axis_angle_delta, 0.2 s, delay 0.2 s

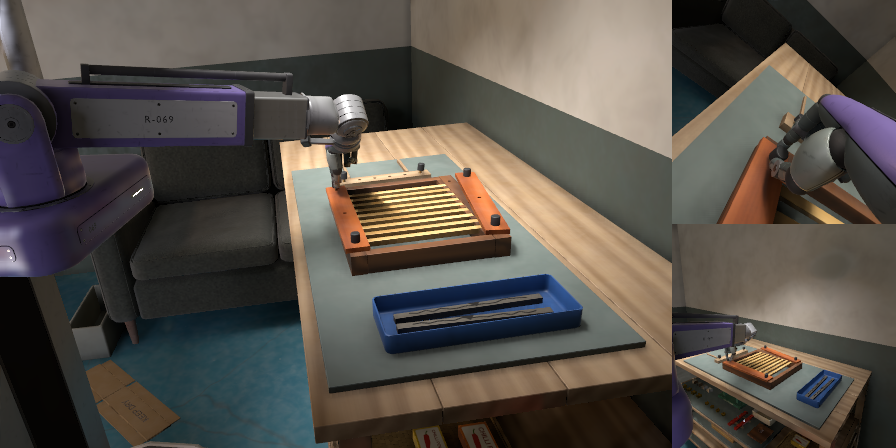R 457 435 86, -7 13 -99, -26 96 14, 0, tips 15 38 121, 16 63 122, 7 33 70, -8 28 65, -17 31 57. Base. Camera 663 -749 521, -16 90 -41, 99 14 -7

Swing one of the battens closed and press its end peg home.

position: 0.0 0.0 -1.4; rotation: -0.74 0.53 0.42 0.1; gripper: 0.0; thumb: 0.5 2.9 -1.5; index: 0.6 -3.2 -1.3; middle: 0.0 0.0 -0.1; ring: 0.0 0.0 -0.1; little: 0.0 0.0 0.1
base: 0.0 0.0 0.0
